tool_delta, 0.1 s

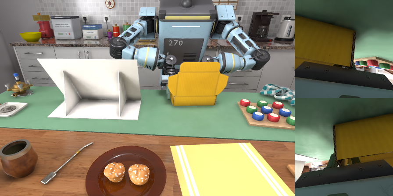R 134 416 851, 3 73 -68, 100 3 8, 31. L 343 418 860, 1 70 -72, 100 1 3, 9. Base. Camera 442, 0 44 90, 100 0 0

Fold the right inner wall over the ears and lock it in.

R505484514505495500498 L508511508498501500498 B500500500
